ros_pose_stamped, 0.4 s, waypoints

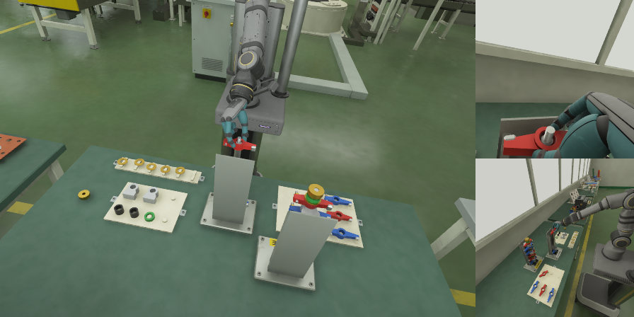R 547 44 303, 41 33 -85, 77 -62 13, 15, tips 14 19 104, 13 57 105, 5 38 53. Base. Camera 1080 92 721, -75 -6 -66, -17 98 10
pose: {position: {x: 0.5465, y: 0.0437, z: 0.3025}, orientation: {x: -0.861, y: -0.429, z: -0.268, w: 0.059}}
gripper: {position: 0.0155}
thumb: {thumb_x: 0.0144, thumb_y: 0.0194, thumb_z: 0.1042}
index: {index_x: 0.0131, index_y: 0.0568, index_z: 0.1048}
middle: {middle_x: 0.0052, middle_y: 0.0383, middle_z: 0.0528}
base: {forward: 0.0000, left: 0.0000, turn_left: 0.000}

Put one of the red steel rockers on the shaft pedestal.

pose: {position: {x: 0.5465, y: 0.0437, z: 0.2125}, orientation: {x: -0.862, y: -0.419, z: -0.280, w: 0.053}}
gripper: {position: 0.0000}
thumb: {thumb_x: 0.0174, thumb_y: 0.0354, thumb_z: 0.1002}
index: {index_x: 0.0149, index_y: 0.0434, index_z: 0.1010}
middle: {middle_x: 0.0052, middle_y: 0.0370, middle_z: 0.0539}
base: {forward: 0.0001, left: 0.0004, turn_left: 0.000}
